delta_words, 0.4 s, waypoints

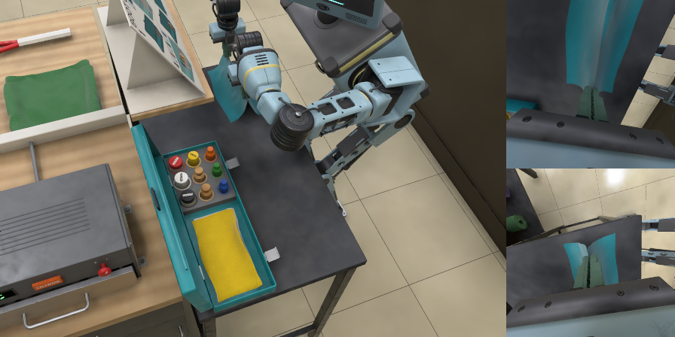R -34 1191 1276, 0 100 -1, 94 1 35, 2. L 31 1191 1089, -1 100 0, 94 1 33, 2. Base. Camera 1278, 4 83 56, 100 -5 0

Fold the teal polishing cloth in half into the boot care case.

R up 42 tipaway 0 open 1 L up 43 tipaway 0 open 1 B500500500
